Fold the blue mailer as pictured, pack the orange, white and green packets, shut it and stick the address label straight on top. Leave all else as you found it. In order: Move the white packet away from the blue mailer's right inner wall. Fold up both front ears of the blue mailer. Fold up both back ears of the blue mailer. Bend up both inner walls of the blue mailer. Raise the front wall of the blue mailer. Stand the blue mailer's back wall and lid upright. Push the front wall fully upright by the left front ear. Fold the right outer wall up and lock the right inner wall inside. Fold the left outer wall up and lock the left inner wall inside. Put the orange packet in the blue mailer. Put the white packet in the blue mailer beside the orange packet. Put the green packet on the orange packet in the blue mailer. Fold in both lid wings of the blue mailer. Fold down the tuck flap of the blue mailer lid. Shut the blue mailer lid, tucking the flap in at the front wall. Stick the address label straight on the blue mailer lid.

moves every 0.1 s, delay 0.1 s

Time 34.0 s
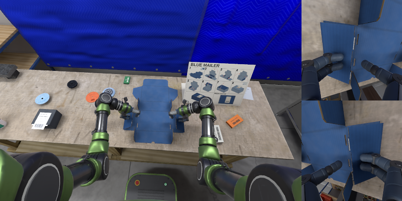C557 R538714350466594501594534495039t500471630i512527631m488526631e557655264 L469714354533594497594466494039t500529630i512473631m488473631e440655271 E503557

Lm500499500
R499502499m500504501 L501502499i500497500m500500499
Li500497500
hold
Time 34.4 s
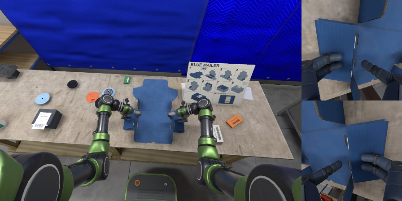C557 R537715350466594501594534495040t500471630i512528631m488529631e557655265 L470715354534594498594466494040t500529630i512472631m488472631e441655271 E503557

Rm500502500
R500496499 L500496499
R499480499m500501500 L501477499i500499500
R497462498 L504455499
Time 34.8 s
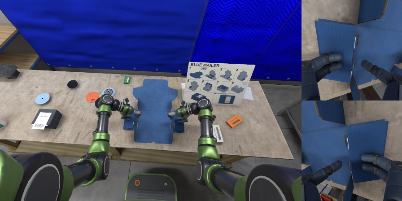C557 R537714350466594501594534494041t500471630i512528631m488530631e557655264 L470714354534594498594466495041t500529630i512470631m488472631e441655271 E503557

R495450493501500501500m500499500 L514442498502500503500i500501500
R493448485502500501500m500498500 L528442497505499507500i500502500
R490459473504500501500 L547459495508499514500
R488472461505500501500 L562478495511498519500
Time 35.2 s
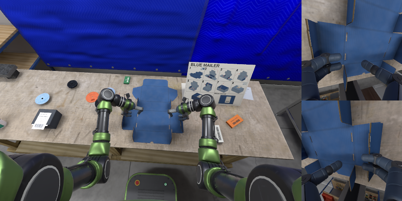C557 R535699347466594503594534495040t500471630i512528631m488529631e556656259 L476697354528596502596473494041t500529630i512471631m488472631e443656267 E503557

R485487450506500502500 L571498494513498522500
R483497443507500502500 L571513494513498522500
R482502440508500502500 L553534496511499516500
R482505438508500502500 L533552497507499510500
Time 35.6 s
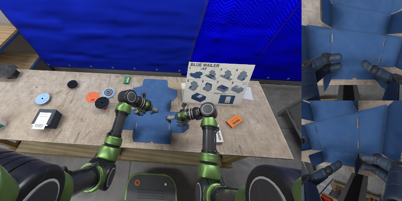C557 R530696332464593510593536497040t500471630i512528631m488528631e552657241 L496699353505599514600496494041t500529630i512471631m488472631e447656265 E503557

R481507438508499502500 L514560498
R481509439507499502500 L504558499
R481514443507500501500 L500547499
R482521449506500501500 L499536499
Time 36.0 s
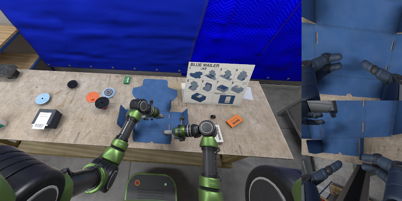C557 R525699316463591517593538501040t500471630i512528631m488528631e549655224 L500715353501599517600500494041t500529630i512472631m488472631e449656265 E503557

R483534462 L499528499
R486543475503500501500 L500522499
R490537487 L500515499
R495524494 L499512499
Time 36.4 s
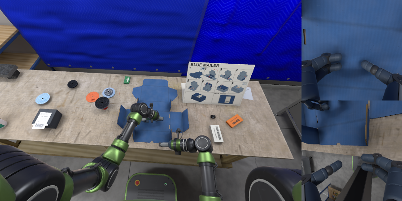C557 R520710305462590521592538502040t500471630i512528631m488528631e549651210 L500723354501598518600500494040t500528628i512472631m488471629e449656267 E503557

Lm500501502
hold
Lt500500501i500502499m500500502
Lt500497500i500504499m500502502
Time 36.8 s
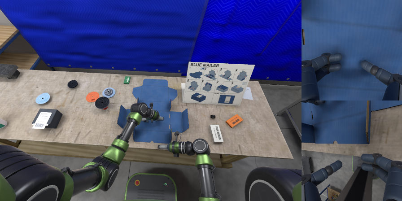C557 R519713304462590522592539503040t500471630i512528631m488528631e549651209 L500723354502598518600499494040t500528628i512472631m488471628e449656267 E503557

Lt500494499i500506498m500504501
L498510498t500493498
R500500502 Lt500494499
Lt500499501i500499500
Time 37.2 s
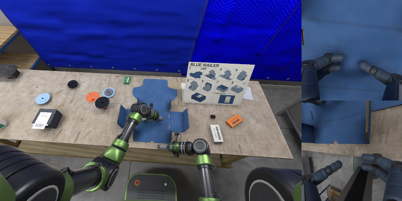C557 R519713304462590521592539503040t500471630i512528631m488528631e549651209 L500724354501598517600500494032t500523626i512477629m488472627e449656267 E503557

R500500502 Lt500502502m500502503
Lt500503503i500497501
Lt500504503m500500504
Li500498501
Lt500505503
Li500498500
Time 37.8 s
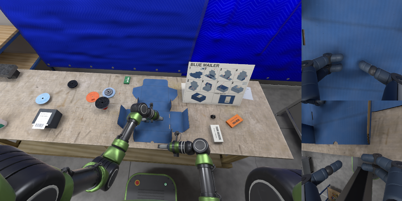C557 R519713305462590521592538503040t500471630i512528631m488528631e550651210 L500724354501598517600500494032t500524626i512474630m488474627e449656267 E503557

R499503504
R497509510
R496509515499501500500
R496503517 Lm500497503
R498493517498501500500
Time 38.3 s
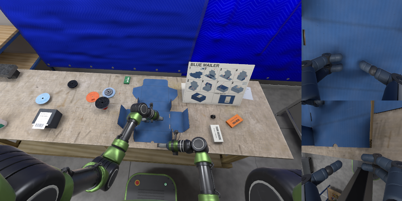C557 R519715308462590521592539502040t500471630i512528631m488528631e550652212 L500724354501598517600500494033t500524626i512473630m488475627e449656267 E503557

R499485516497500500500 Lm500497504
R500479518496500500500
R501475521495500500500
R502474525494500500500
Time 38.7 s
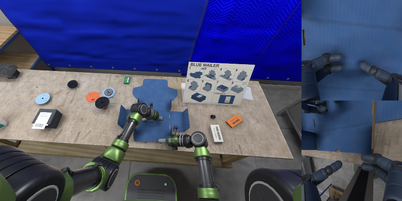C557 R518710313462591518592539500040t500471630i512528631m488528631e551654218 L500723354502598518600499494033t500524626i512473630m488475627e449656267 E503557

R502474529493500500500 Lt500504503
R502477533493500501500i500499499
R502481535493499501500
R502487537493499501500
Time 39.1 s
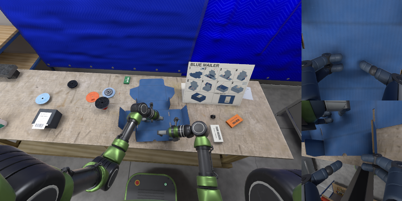C557 R519703322462592511592539496040t500471630i512528630m488528631e552656229 L500723354502598518600499495033t500525626i512473630m488476627e449656267 E503557

R502491539493499500500
R502496540493499500500
R502501540493499500500
R501504533494499501500
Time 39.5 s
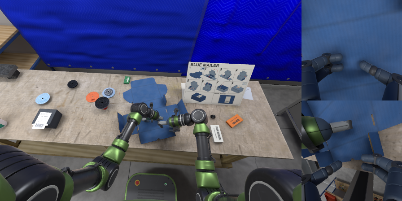C557 R520701333461592504592539494040t500471630i512528630m488528631e552657244 L500723354502598518600499495033t500525626i512473630m488476627e449656267 E503557

R501503521
hold
hold
hold
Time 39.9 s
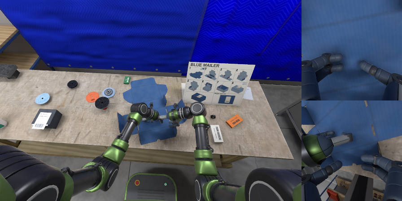C557 R520702338461592501592539493040t500471630i512528630m488528631e553657250 L500723354502598518600499494033t500525626i512473630m488476627e449656266 E503557

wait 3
R500500499
hold
hold
R500489495 L498492496t500505505i500499502m500495505
R500480490501500500500 L498478496t500510510i500494508m500490511
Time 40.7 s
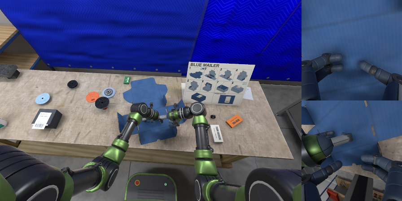C557 R520701338461592501592539493040t500471630i512528630m488528631e553657250 L500723354502598517600499494034t500525627i512472630m488476628e449656266 E503557

R500479479504500500500 L496474498498495501500t500516515i500487513m500487514
R500486468506500499500 L494477500496491501500t500515513i500487512m500488512
R500495460507500499500 L492484500494486501500i500491508m500493507
R501500457508500499500 L491489500494485500500m500494504
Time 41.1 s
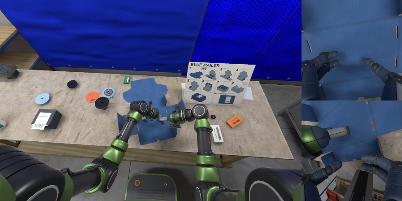C557 R520696331461592504592539495040t500471630i512528630m488528631e552657244 L499717353500599515600500500064t500542642i512459643m488462642e448656264 E503557

R501503456508499500500 L491491501494484500500i500499501
R501504456508499500500 L492494502494484500500
R501504456508499500500 L493501502494487500500
R501503456508500500500 L495509501496491501500
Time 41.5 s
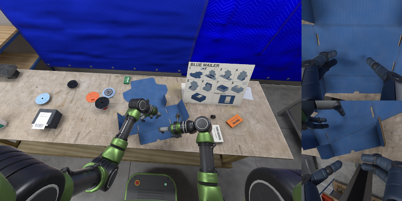C557 R520697317461591513592539499040t500471630i512528630m488528631e551655224 L496715354498600507598501518070t500544644i512457645m488457645e449656266 E503557

R501503456508500500500 L497514500497495500500
R501503457507499499500 L498515499
R501502468505499499500 L499513499500499500500
L499510499
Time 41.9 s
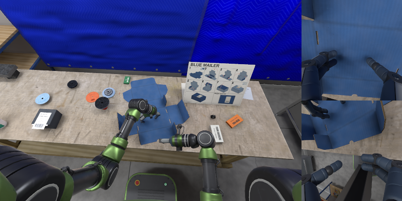C557 R521698306462590519592539502040t500471630i512528630m488528631e549652212 L495718354497600504597502522070t500544644i512457645m488457645e449655267 E503557

R500501492501500500500 L500507499500501500500
R500501498 L500506498500503500500
L501506498500507501500m500500501
R500500500500500500500 L502505497500510501500t500501501
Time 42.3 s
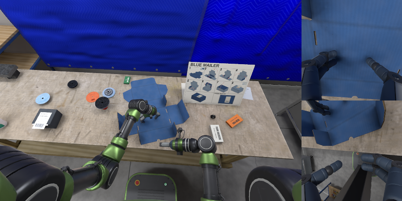C557 R521698304462590521592538503040t500471630i512528630m488528631e548650207 L496719354498600505598501520069t500543644i512457645m488457644e449655268 E503557

L502505496500513501500
L502506495500515501500
L502506495500515501500
R499502500 L502506496500515501500t500501501
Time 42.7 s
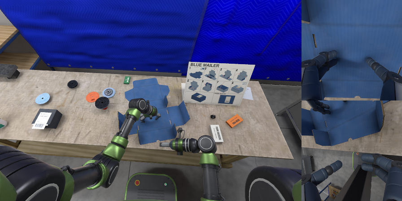C557 R521698303462590521592538503040t500471630i512528630m488528631e548650207 L497719354499600506600501507069t500544644i512457645m488457645e449655269 E503557

R498514500 L502506496499513501500m500500501
R497528500 L501507496499510501500
R497539500 L501509496
R497542500 L500512497
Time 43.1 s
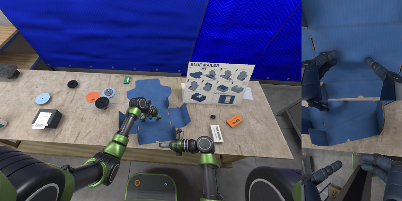C557 R520705303462590521592538503040t500471630i512528630m488528631e548650208 L498719353499600505600501497069t500544644i512457645m488457645e450655271 E503557

R498532500 Lt500502500
R499519500
hold
Lt500502501
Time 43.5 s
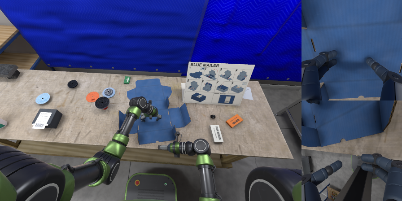C557 R520713304462590521592538503040t500471630i512528630m488528631e549651209 L498719354499600505600501496069t500544644i512457645m488457645e450655272 E503557

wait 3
Lm500500502
R500500501
Lt500503501
R500500502
hold
hold
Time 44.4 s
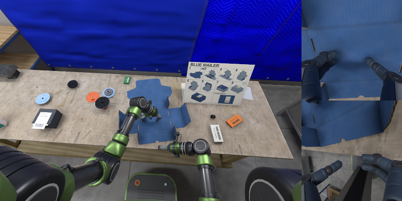C557 R520713304462590521592538503040t500471630i512528630m488528631e549651209 L498719354499600505600501496070t500544644i512457645m488457645e450655272 E503557

hold
L498512497500503501500
L498512497500505501500
L498512498500508501500
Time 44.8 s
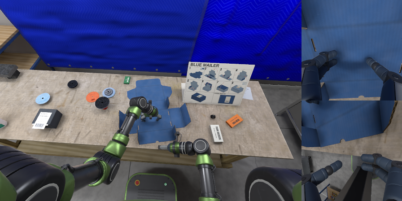C557 R520713304462590521592538503040t500471630i512528630m488528631e549651210 L498719354499600505600501494070t500544644i512457645m488458645e450655272 E503557

L498512498500511501500
L498512498500513501500
L498512498500514501500
L498512497500514501500t500501501
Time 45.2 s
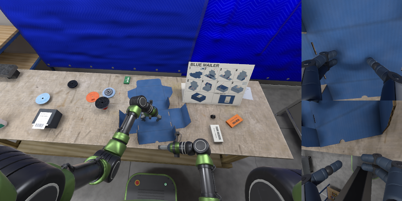C557 R520713304462590521592538503040t500471630i512528630m488528631e549651209 L498719354500600505599501484071t500546644i512457645m488458645e451654274 E503557

L498512498500513501500t500500501
Lm500498501
Lt500499501
hold
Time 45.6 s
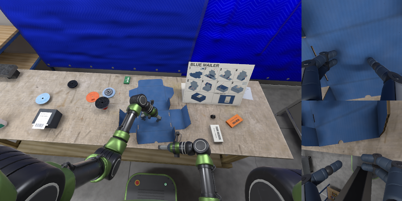C557 R520713304462590521592538503040t500471630i512528630m488528631e549651209 L498719354500600506597501474072t500546644i512457645m488457645e451654276 E503557

Lt500498500
L497512496500502501500
Lt500498500
Lt500497501
R500500501
R504503507500497500500 Lt500497501m500499502
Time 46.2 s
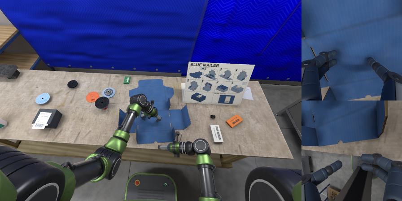C557 R520713304462590521592538503040t500471630i512528630m488528631e549651209 L498719354501600506596501473071t500545644i512457645m488457645e451654276 E503557

R509507514500494500500 L497512497
R513509520500491500500 Lt500497501
R514508522500491500500 Lt500496501
R511501520499493500500
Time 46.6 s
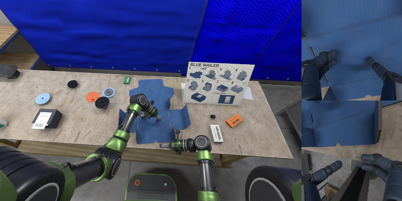C557 R523715309460590518592539510040t500471630i512528630m488528631e548653217 L498719354500600506596501473071t500545644i512457645m488456645e451653276 E503557

R506493518498496500500
R502485516497498499500
R499480517496499499500 Lt500497500m500500501
R498476519495499499500
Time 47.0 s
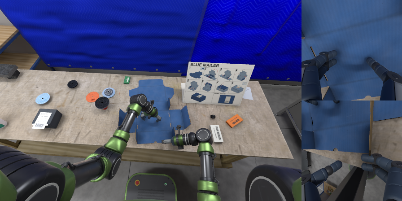C557 R525712313460590514591538512040t500471630i512528630m488528631e549655224 L498719354501600506596501473071t500544644i512457645m488456645e451653276 E503557

R498474524494500500500i500501501 Lt500496500m500501501
R497475528494500500500 Lt500497500
R497477531493500500500
R497481534493500500500 Lm500503501
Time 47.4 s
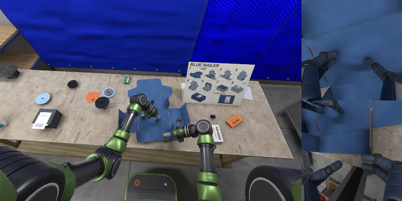C557 R524704320460591509592539510040t500471630i512528631m488528631e551657232 L498719355500600506596501473069t500542644i512457645m488454645e451653276 E503557

R497485536493499500500 Lt500500501m500504501
R497490538493499500500 Lt500501501m500505501
R496495539493499499500 Lt500502501m500506501
R496500539493499499500 Lt500503501m500507501
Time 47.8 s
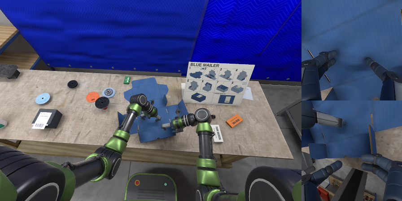C557 R524701331461592501592539507040t500471630i512528630m488528631e553657246 L498719355500600506596501473068t500541644i512457645m488453645e451653276 E503557

R496503537494500500500
R497504528495500500500 Lt500504501m500508501
Lm500509501
Lt500504501
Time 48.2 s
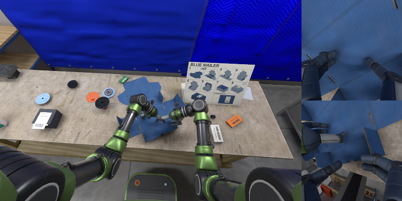C557 R523701340462592496592539504040t500471630i512527630m488528631e554657257 L498719355500600506596501473070t500543644i512457645m488454645e451653276 E503557

R499503503500499501500 Lm500509501
Lt500503501m500509501
Lm500509501
Ri500501502
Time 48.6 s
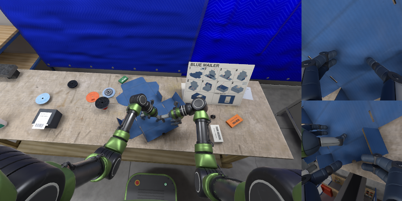C557 R523701340461592496592539504040t500471630i512528630m488528631e554656257 L498719355500600506596501473071t500545644i512457645m488456645e451653276 E503557

R499499501 Lt500501501
R500492502 Lm500508500
R501483504 L499511495499501500500t500500501
R505476507i500499500 L498506496498501496500
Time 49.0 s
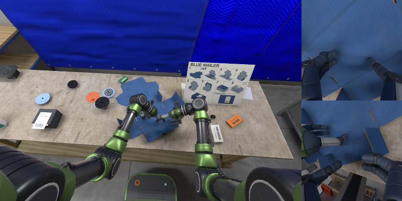C557 R523699340461592496592539504041t500471630i512529632m488528631e554656258 L498719355501600506596501473072t500546644i512457645m488458645e451653276 E503557

R508474508i500499499 L498500498498501493500t500499501
R508480507 L499499498498501492500t500497500
Ri500499499 L500499498m500505502
Lm500502502
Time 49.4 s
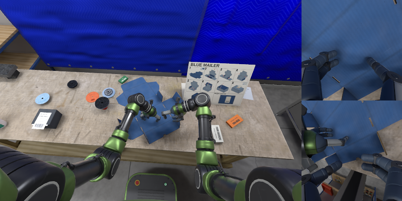C557 R525693342461592496592539505040t500471630i512528631m488528631e554656259 L497718354507600503596495472067t500545645i512457645m488463645e450653275 E503557

Lm500500501
L499501498m500498501
Lm500496501
Lm500495501
Lm500494501
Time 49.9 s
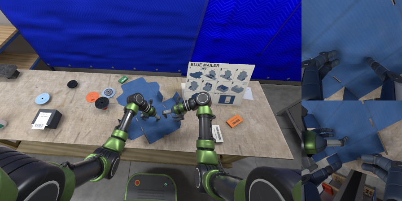C557 R526692342461592496592539505040t500471630i512528631m488528631e554656260 L497718354508600503596493472067t500544645i512457645m488463646e450654275 E503557

R499500498 Lm500493500
Lm500493500
Lm500493500
Lm500494500
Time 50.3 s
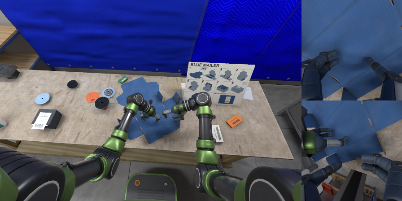C557 R525693342461592496592539505040t500471630i512528631m488528631e554656259 L497718354508600503596493472069t500544645i512457645m488459645e450654275 E503557

Lm500494500
hold
Lm500496501
hold
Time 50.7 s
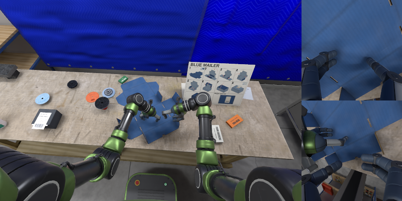C557 R525693342461592496592539505040t500471630i512528631m488528631e554656259 L497718354508600503596493472071t500544645i512457645m488455645e450654275 E503557

Lm500498501
R502501499504499499500
R508503498510496498500 Lm500499501
R513505497516494498500
R517507497519492497500 Lm500499501
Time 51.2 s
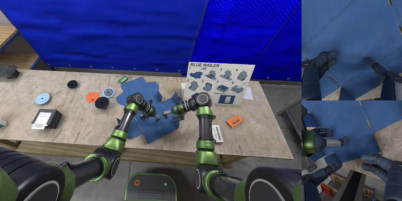C557 R527693342462592500592538509040t500471630i512528631m488528631e554656257 L497718354508600503596494472071t500544645i512457645m488455645e450654275 E503557

R518508497521491497500
R519508498522491497500 Lm500500501
R519508498522491497500
R519507497522491497500
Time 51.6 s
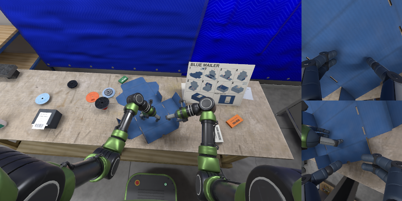C557 R532695342463592515592533523040t500471630i512528631m488528631e554657253 L497718354508600503596494472070t500544645i512457645m488456646e450654275 E503557

R519507497522491497500
R519508497522491497500 Lm500501500
R518509498522491497500
R518510499522491496500
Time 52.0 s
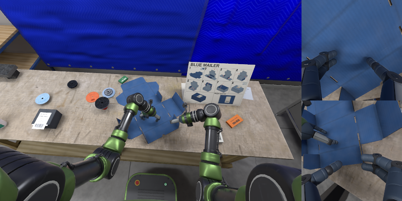C557 R538697342464587533590523538040t500471630i512528631m488528631e553657246 L497718354507600503596494472070t500544645i512457645m488456646e450654275 E503557

R514512502519493497500
R507515505514495498500 Lm500501500
R501518508509497499500
R495519510 Lm500502500
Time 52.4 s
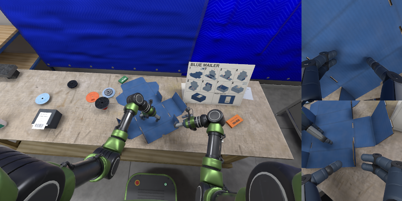C557 R542701343463580547586511549040t500471630i512528631m488528631e552657243 L497718354508600503596494472070t500544645i512457645m488456645e450654275 E503557

R494515509502499499500
R495510505
Lm500502501
hold
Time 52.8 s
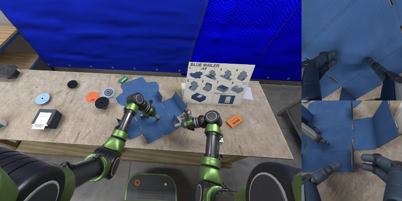C557 R541706345463578550586509551040t500471630i512528631m488528631e553657244 L497718354508600503596494472070t500544645i512457645m488457645e450654275 E503557

hold
hold
R497505503t500505500i500495500m500494500
R494511507
R492515510t500505500i500495500
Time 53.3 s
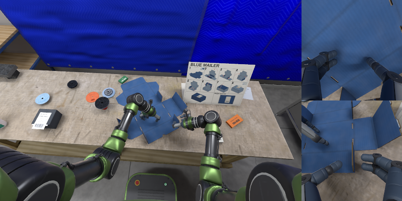C557 R541707346463579550586508551036t500473630i512526631m488526631e553657245 L497718354508600503596494472069t500544645i512457645m488458645e450654275 E503557

R492516510t500505500i500495500m500494500 Lm500500501
R494512507t500505500i500495500m500494500
Rt500505500i500495500m500494500
Rt500505500i500495500m500494500
